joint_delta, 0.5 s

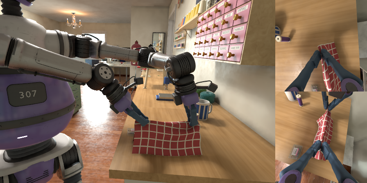R joints 92 -18 -111 68 -112 35 -125, 482 286 966, 36 59 -72, 79 -60 -9, 2. L joints 77 50 -80 81 -118 92 -98, 587 426 964, 13 32 -94, 79 -60 -9, 2. Torso joints 275. Camera 839 -62 1196, -73 64 -25, 66 75 3

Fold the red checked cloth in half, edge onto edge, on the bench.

R530482557547484552644498 L548528487552512601428499
